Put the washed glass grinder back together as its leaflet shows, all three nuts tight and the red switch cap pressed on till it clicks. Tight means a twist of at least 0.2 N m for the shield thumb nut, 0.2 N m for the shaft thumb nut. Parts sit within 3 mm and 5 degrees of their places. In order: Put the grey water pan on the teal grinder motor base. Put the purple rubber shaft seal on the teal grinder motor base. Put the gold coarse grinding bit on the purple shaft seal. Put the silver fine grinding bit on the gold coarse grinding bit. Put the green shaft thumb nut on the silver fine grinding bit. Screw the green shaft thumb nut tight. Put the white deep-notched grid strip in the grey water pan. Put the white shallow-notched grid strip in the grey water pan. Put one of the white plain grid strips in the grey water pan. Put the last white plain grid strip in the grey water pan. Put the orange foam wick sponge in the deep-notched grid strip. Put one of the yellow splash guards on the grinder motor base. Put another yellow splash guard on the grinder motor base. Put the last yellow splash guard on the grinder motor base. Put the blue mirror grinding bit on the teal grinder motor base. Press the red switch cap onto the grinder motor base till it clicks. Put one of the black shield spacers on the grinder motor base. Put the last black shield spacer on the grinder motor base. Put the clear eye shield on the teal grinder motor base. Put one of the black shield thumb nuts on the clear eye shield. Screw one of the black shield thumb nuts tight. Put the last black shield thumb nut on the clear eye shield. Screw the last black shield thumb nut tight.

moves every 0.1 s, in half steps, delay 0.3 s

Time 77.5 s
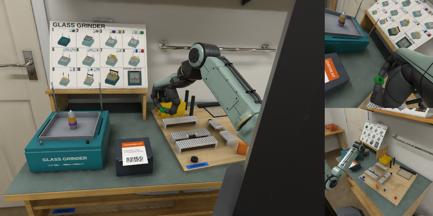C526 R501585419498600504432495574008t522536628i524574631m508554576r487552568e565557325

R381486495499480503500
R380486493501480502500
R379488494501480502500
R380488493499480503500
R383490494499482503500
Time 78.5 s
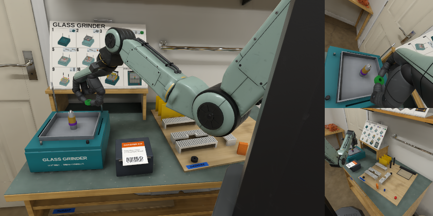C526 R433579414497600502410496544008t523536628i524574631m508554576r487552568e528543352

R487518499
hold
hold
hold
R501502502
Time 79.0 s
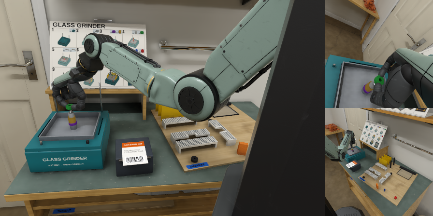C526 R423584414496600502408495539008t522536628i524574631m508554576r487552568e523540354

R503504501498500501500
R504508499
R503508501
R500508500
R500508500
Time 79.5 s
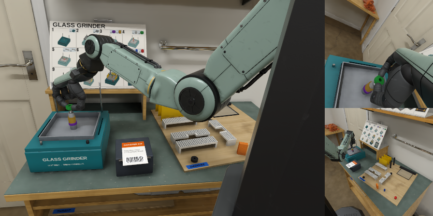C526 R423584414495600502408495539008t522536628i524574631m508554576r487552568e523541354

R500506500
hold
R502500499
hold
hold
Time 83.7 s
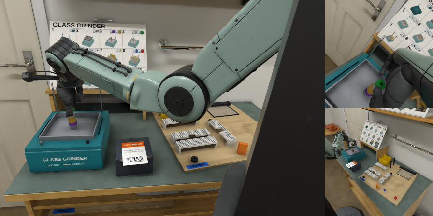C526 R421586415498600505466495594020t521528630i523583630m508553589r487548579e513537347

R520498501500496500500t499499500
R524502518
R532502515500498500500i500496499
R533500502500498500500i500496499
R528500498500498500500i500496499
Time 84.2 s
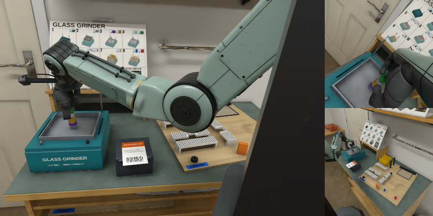C526 R423586410498600505462494592019t523531629i523586631m508553589r487548579e518541344

R503500527500496500500i500495498
R479502552
R474500534500498500500i500499500
R482502498500496500500i500502501
R480498480
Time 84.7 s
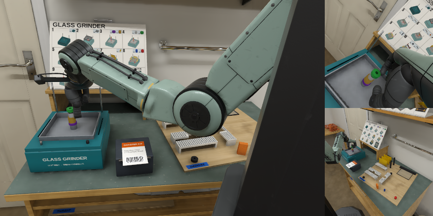C526 R427586415497600505459494591017t522530629i523581630m508553589r487548579e519541347

R472498483501496502500t504501500
R465500494
R467502500500498500500t504501499
R495500477500496500500
R526500449
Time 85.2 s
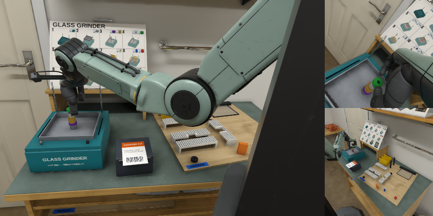C526 R422587415497600505456495590019t521529629i523582630m508553589r487548579e515538347

R533498466500498500500
R520496501500496500500t499500500
R519500521
R527500518500498500500i499496498
R533500507500496500500
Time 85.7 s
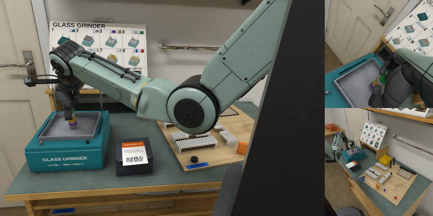C526 R422587408497600505454494588019t523530628i523585632m508553589r487548579e519542343

R530500502i500496498
R502500525500498500500
R474500551500496500500i500496499
R471500532500496500500i500499500
R482502495i500501501
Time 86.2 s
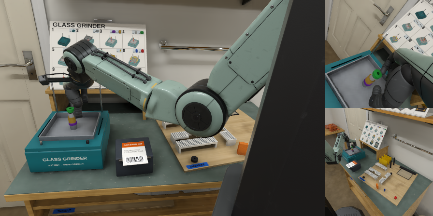C526 R429587413497600504450495587019t523530628i523583630m508553589r487548579e522543345

R483498478501498502500
R474500479501496502500
R466500489t504501500
R467500498500498500500
R499500477500496500500
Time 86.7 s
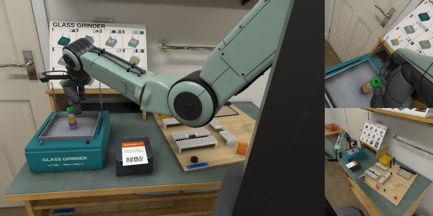C526 R423587416497600504448495585019t520529629i523582630m508553589r487548579e518540348

R531500453500496500500
R535500470500496500500
R521498503t499500500
R517500522499498498500
R524500522500498500500
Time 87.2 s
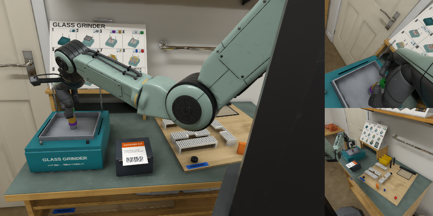C526 R422587409496600504444494583018t524530629i523583631m508553589r487548579e521543344

R533500510500498500500i499496499
R531500503500496500500
R499500524
R467500548500498500500i500496498
R467500529500496500500i500500499
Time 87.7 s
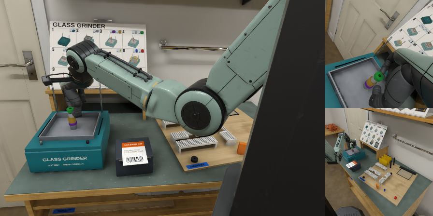C526 R428587413497600504442495581019t523530629i522584631m508553589r487548579e525545345

R483502492500496500500i500501500
R485500474
R476500475501498502500
R467500486500496500500
R468502495500496500500t504501500
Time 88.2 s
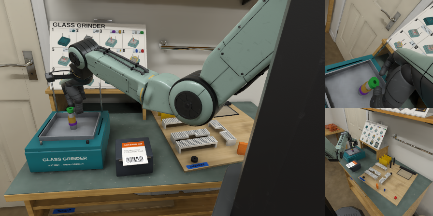C526 R424587417497600504439495579018t520530629i523582630m508553589r487548579e520541348

R501500476
R537500454500498500500t501502499
R537500473500496500500t499501499
R519498507500496500500
R517500525t499499500
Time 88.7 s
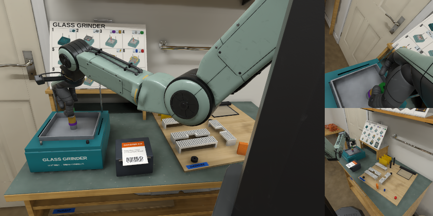C526 R420587411496600504437495577018t524530629i523582630m508553589r487548579e522543345

R524500525500498500500t499499500
R532500515500496500500i499497499
R532498508
R497498524500498500500i500496499
R461502543500496500500
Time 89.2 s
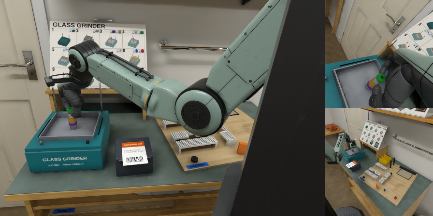C526 R426587412496600504434495575019t523530628i523585631m508553589r487548579e525544346

R464502526500496500500i500499500
R484502491500496500500i500501500
R488498474
R480498473501498502500
R469500482500496500500t504501500
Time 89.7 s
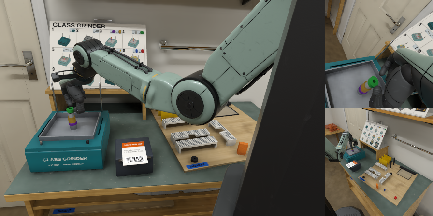C526 R423588418497600503431495573018t520529628i523581630m508553589r487548579e521541350

R470502491500496500500
R503500476t503502500
R541500461500498500500
R541498478500496500500t499501500
R520496508500496500500t498500500
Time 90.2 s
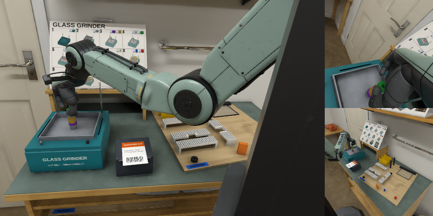C526 R418587413496600504429495570019t523529629i523582630m508553589r487548579e520541348

R512500526
R520500527500498500500
R530500516500496500500i500496499
R532498505i500496499
R521498498500498500500
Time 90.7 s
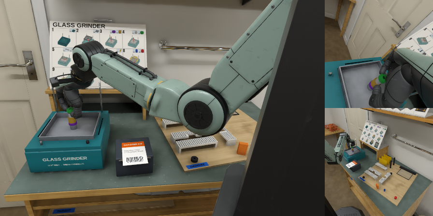C526 R425587412496600504427495568019t522531629i523585631m508553589r487548579e525544347

R508502497i500495499
hold
hold
R482500517i500496499
R463500532500498500500
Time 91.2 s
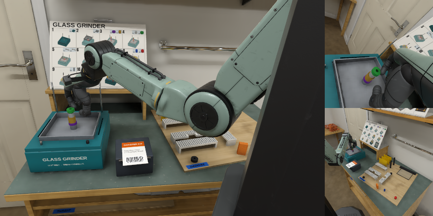C526 R430587414496600503426495567018t522530629i523583631m508553589r487548579e528545347

R461500514500496500500i500500499
R468502485500496500500i500502500
R473500470501496502500i499503501
R477496465501496502500i500502501
R495498467t504501499
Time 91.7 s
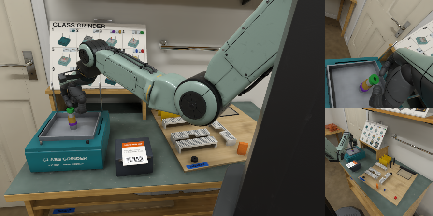C526 R423587417496600503425495565016t522530629i523580630m508553589r487548579e522541351

R519502475500498500500t502500499
R531502496500496500500t501500500
R532498520500496500500t499500500
R528500532500496500500
R524502537
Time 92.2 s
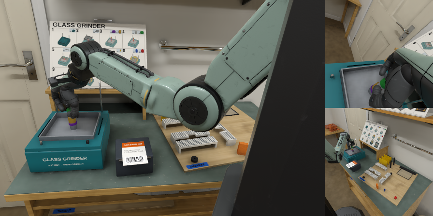C526 R422588409495600503422494563018t523530628i523582631m508553589r487548579e525544347

R502502532500498500500i500495498
R478498524498496501500
R468498502500496500500i499500500
R470500479500496500500
R475500466
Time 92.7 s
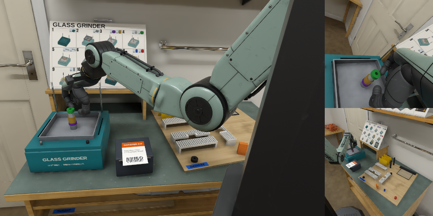C526 R426588417495600503420494560018t522530629i523582630m508553589r487548579e524542352

R478498464501498502500
R498500468501496502500t503501500
R522502476500496500500
R533502500499496498500
R530498523t499500500
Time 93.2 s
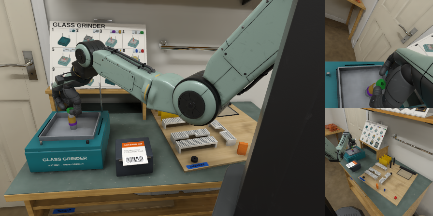C526 R420587411495600503418494557018t522530629i523582630m508553589r487548579e523542349

R525498534500498500500t499500500
R523502538500498500500i501497499
R499502532500496500500i501496499
R475498524500496500500
R468498499500496500500
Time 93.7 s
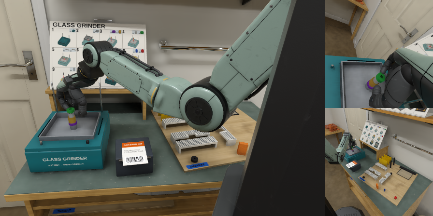C526 R426587413495600503416494554020t522530629i522586631m508553589r487548579e526544349

R472500476
R477500465500498500500
R483498463501496502500t503502500i500501500
R501498466501496502500t504503499
R525502476
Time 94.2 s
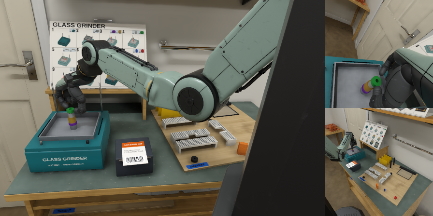C526 R421588415496600502414495552020t519528629i523582630m508553589r487548579e522541352

R532502501500498500500
R527498526500496500500
R523500538497496499500
R518502538499496498500t499500500i499497499
R498502533i499496499
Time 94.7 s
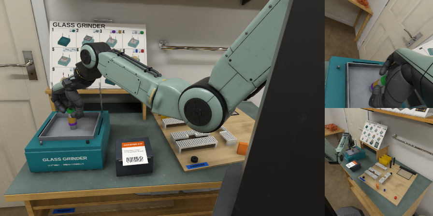C526 R424588410495600503413494549018t523531628i523583631m508553589r487548579e526544349

R473498520500498500500
R469498497500496500500
R476500475
R481500464501496502500
R485498459t503501500
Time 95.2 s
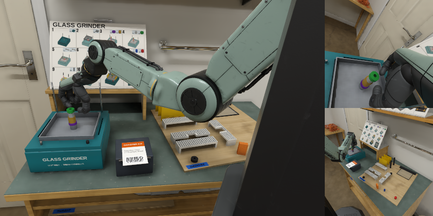C526 R423588418495600502411495546018t522530628i523582630m508553589r487548579e522540355

R504498466500498500500t503502500
R526500478500496500500
R531502503500496500500
R525500527
R519500540499496498500
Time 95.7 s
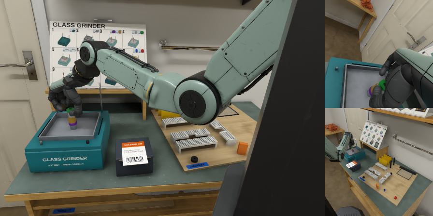C526 R422587409495600503410494543018t522530629i523582630m508553589r487548579e525543350

R519500543i500498500
R502502521498498501500
R478500493i500498499
R477500484500498500500
R489500491
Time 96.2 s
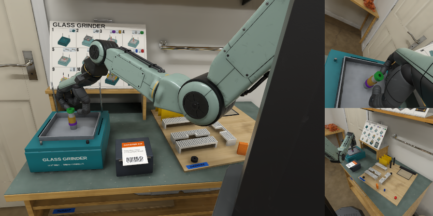C526 R427588416496600502408495539018t523530629i523583631m508553589r487548579e525542354

hold
hold
hold
hold
R499498498t499503500i500497501
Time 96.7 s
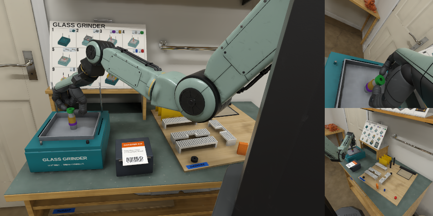C526 R423588414495600502408495538018t523530629i523582630m508553589r487548579e524541354

R497496499t500504500i501496501
R497494499t500504500i501495500
Rt500503500i501494500
Rt500498500i500495500
Ri500495500
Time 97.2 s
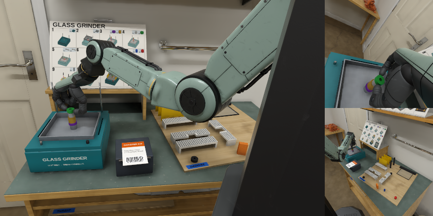C526 R423587414495600502408495538014t522533629i523579631m508553589r487548579e523541354

Rt500502498i500497498
R502500499500502500500t501509496i502492495m500500497r500501497
Rt501510496i502492495m500500496r500500496
hold
Rt500508497i501491496m500500496r500500497
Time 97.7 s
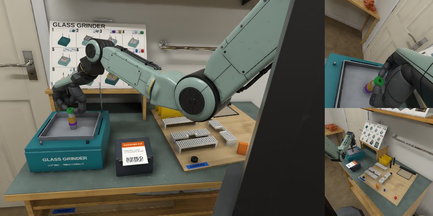C526 R422587414495600502408495538012t522532629i524574631m508553589r487548579e523541354

Rt501510496i502489495m500500496r500500497
R500498500501508502500t501511495i502487494m500500496r500500497
R500500500501524502500t501513494i503486492m500500496r500501497
R502498499502534499500t501513494i503486492m500500496r500501497
R502498499502538499500r500501497
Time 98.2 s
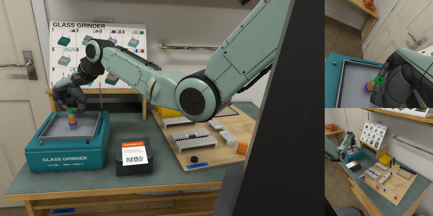C526 R423587414495600502409495540009t523536628i524574630m508553582r487549574e524541353

R502498499500538500500m500500497r500501497
R502498499500538500500
R502498499500538500500t504513494m500501498r500501498
R502498499500538500500
R502498499502538499500
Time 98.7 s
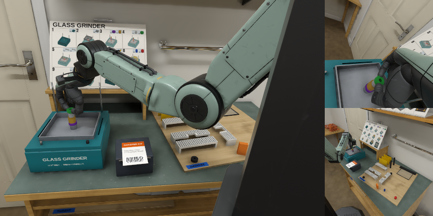C526 R423587414496600503426494567007t520536628i526574630m508553577r487550569e523542348

R502498499502540499500
R502498499499540498500
R502498499499538498500t507513494r500501500
R503498498499538498500
R503498498500540500500
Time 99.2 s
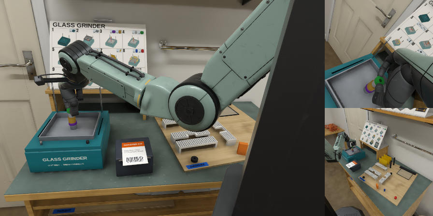C526 R423587414497600505456494589008t519537628i526574630m508554576r487551568e518540345

R503498498499540498500
R503498498499540498500
R503498498501540497500
R503498498499540498500
R503498498499530498500t509513494i500486493
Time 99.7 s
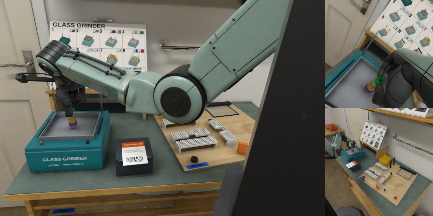C526 R423587413499600506490494599008t519537628i526574630m508554576r487552568e509535345

R502498499499514498500
hold
R502498499
hold
Rt504507498i501493497
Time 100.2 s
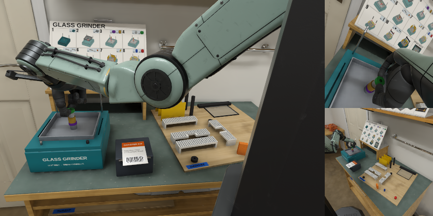C526 R424587413501600506514494599008t520536628i524574630m508554576r487552568e503530346

Rt499500500i500499500
Rt500499500i500501500
hold
R502500499500502500500t501499499i500501499
Rt501498500
